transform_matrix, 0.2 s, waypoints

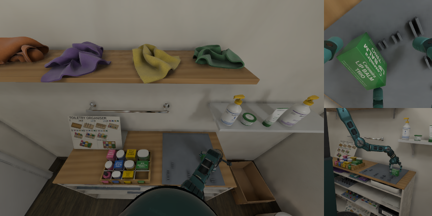R 483 -295 66, 14 1 -99, -57 82 -7, 114, tips 0 -65 153, 56 32 153, -57 33 153. Base. Head 8 44. Camera 112 11 924, 71 10 -69, 14 -99 0
matrix: -0.811 -0.569 0.140 0.483 -0.573 0.819 0.008 -0.295 -0.119 -0.074 -0.990 0.066; gripper: 0.114; thumb: 0.000 -0.065 0.153; index: 0.056 0.032 0.153; middle: -0.057 0.033 0.153
base: 0.000 0.000 0.000
head: 0.139 0.767

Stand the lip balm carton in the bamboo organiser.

matrix: -0.809 -0.570 0.139 0.483 -0.575 0.818 0.011 -0.294 -0.121 -0.071 -0.990 0.066
